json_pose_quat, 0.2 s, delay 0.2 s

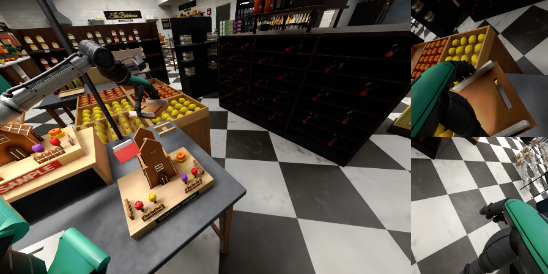R 278 -487 293, 0 0 -100, 78 -62 1, 96, tips 15 -12 123, 21 106 124, 4 106 125, -13 107 122, -28 104 102. L 511 462 224, 1 0 -100, -98 -19 -1, 96, tips 15 19 119, 21 -113 120, 4 -112 122, -13 -112 119, -28 -104 103. Base. Head 25 30. Camera 156 38 450, 70 37 -62, 42 -91 -7
{"right": {"position": [0.278, -0.487, 0.293], "rotation": [0.002, 0.901, 0.434, 0.002], "gripper": 0.096, "thumb": [0.015, -0.012, 0.123], "index": [0.021, 0.106, 0.124], "middle": [0.004, 0.106, 0.125], "ring": [-0.013, 0.107, 0.122], "little": [-0.028, 0.104, 0.102]}, "left": {"position": [0.511, 0.462, 0.224], "rotation": [0.003, -0.772, 0.636, -0.003], "gripper": 0.096, "thumb": [0.015, 0.019, 0.119], "index": [0.021, -0.113, 0.120], "middle": [0.004, -0.112, 0.122], "ring": [-0.013, -0.112, 0.119], "little": [-0.028, -0.104, 0.103]}, "base": [0.000, 0.000, 0.000], "head": [0.435, 0.517]}

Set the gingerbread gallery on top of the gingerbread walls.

{"left": {"position": [0.430, 0.398, 0.275], "rotation": [-0.002, -0.601, 0.799, -0.005], "thumb": [0.013, 0.014, 0.120], "index": [0.021, -0.108, 0.122], "middle": [0.004, -0.108, 0.123], "ring": [-0.012, -0.108, 0.120], "little": [-0.028, -0.105, 0.102]}}
